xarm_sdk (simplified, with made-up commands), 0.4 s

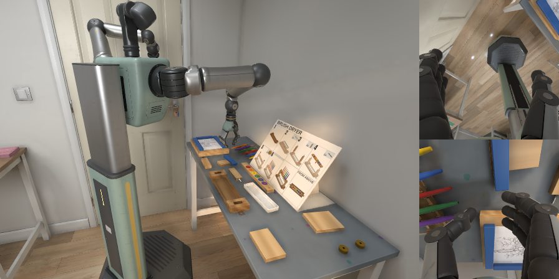R 503 -235 95, 0 1 -100, -85 53 0, 37, tips 0 -28 145, 23 27 147, 0 27 147, -23 27 147. L 399 278 394, 0 0 -100, 0 -100 0, 126, tips 0 76 145, 23 -74 147, 0 -74 147, -23 -74 147. Base. Camera -527 -842 575, 75 55 -36, 60 -80 1
right.set_servo_cartesian([503.1, -235.1, 95.3, 179.9, 0.5, -122.2])
right.set_gripper_position(250)
right.move_thumb(0.0, -28.0, 144.8)
right.move_index(23.0, 26.6, 146.6)
right.move_middle(0.0, 26.8, 146.7)
right.move_ring(-23.0, 26.8, 146.9)
left.set_servo_cartesian([398.7, 278.0, 394.0, 179.9, 0.2, 0.0])
left.set_gripper_position(850)
left.move_thumb(0.0, 75.7, 144.9)
left.move_index(23.0, -74.1, 146.5)
left.move_middle(0.0, -74.1, 146.5)
left.move_ring(-23.0, -74.1, 146.5)
base.move(0.0, 0.0, 0.0)

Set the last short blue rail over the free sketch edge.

right.set_servo_cartesian([437.2, -300.3, 89.1, 180.0, 0.1, -120.1])
right.set_gripper_position(251)
right.move_thumb(0.0, -28.7, 144.8)
right.move_index(23.0, 26.4, 146.5)
right.move_middle(0.0, 27.1, 146.8)
right.move_ring(-23.0, 27.3, 146.9)
left.set_servo_cartesian([397.4, 277.2, 394.3, 179.9, 0.1, 0.0])
base.move(-0.1, 0.1, 0.0)
